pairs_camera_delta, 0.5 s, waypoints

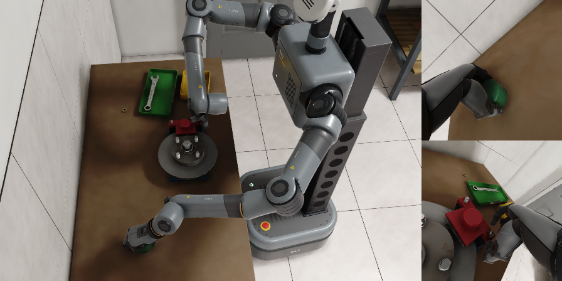R -45 -80 1732, 0 59 81, -47 -71 52, 23, tips 17 19 107, 26 74 109, 6 44 75, -13 40 67. L -230 345 1496, 0 60 80, 100 -7 5, 50, tips 16 -12 123, 27 -79 125, 6 -78 125, -14 -43 57. Base. Camera 1426, 1 -60 -80

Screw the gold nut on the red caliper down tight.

R: position x=-1 y=-3 z=-1 rotation rx=-0.5 ry=-15.8 rz=-21.3 grip=-7 thumb thumb_x=+0 thumb_y=+5 thumb_z=+0 index index_x=+0 index_y=-5 index_z=+0 middle middle_x=+0 middle_y=+0 middle_z=+0 ring ring_x=+0 ring_y=+0 ring_z=+0 | L: position x=+0 y=+0 z=+0 grip=-15 thumb thumb_x=+6 thumb_y=-49 thumb_z=-18 index index_x=-2 index_y=+27 index_z=-6 middle middle_x=+0 middle_y=+25 middle_z=-8 ring ring_x=+0 ring_y=+0 ring_z=+0 | base forward=+0 left=+0 turn_left=+0.0
